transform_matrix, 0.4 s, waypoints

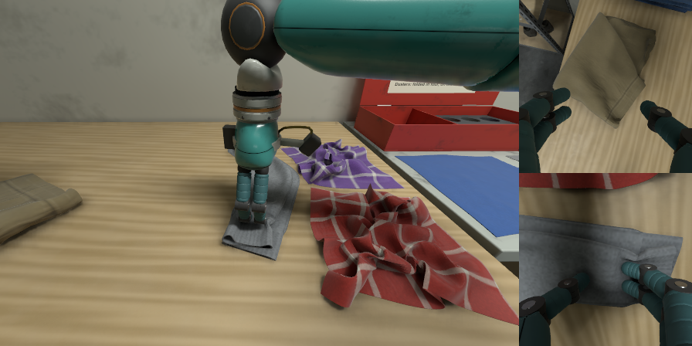R 434 4 840, -1 1 -100, -99 16 1, 36, tips 0 -27 145, 12 26 147, -12 26 146. L 405 390 1044, -8 42 -91, 98 18 0, 79, tips 0 49 145, 12 -48 147, -12 -47 146. Base. Head 0 33. Camera 197 0 1056, 84 0 -54, 0 -100 0
right matrix: -0.164 -0.986 -0.006 0.434 -0.986 0.164 0.006 0.004 -0.005 0.006 -1.000 0.840; gripper: 0.036; thumb: 0.000 -0.027 0.145; index: 0.012 0.026 0.147; middle: -0.012 0.026 0.146
left matrix: -0.164 0.983 -0.077 0.405 0.891 0.182 0.417 0.390 0.424 0.000 -0.906 1.044; gripper: 0.079; thumb: 0.000 0.049 0.145; index: 0.012 -0.048 0.147; middle: -0.012 -0.047 0.146
base: 0.000 0.000 0.000
head: 0.000 0.576

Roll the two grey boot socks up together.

right matrix: -0.149 -0.989 -0.005 0.417 -0.989 0.149 0.005 0.024 -0.005 0.006 -1.000 0.839; gripper: 0.037; thumb: 0.000 -0.027 0.146; index: 0.012 0.027 0.147; middle: -0.012 0.027 0.147
left matrix: -0.165 0.983 -0.077 0.405 0.891 0.182 0.416 0.390 0.423 0.000 -0.906 1.044; gripper: 0.080; index: 0.012 -0.048 0.146; middle: -0.012 -0.048 0.146
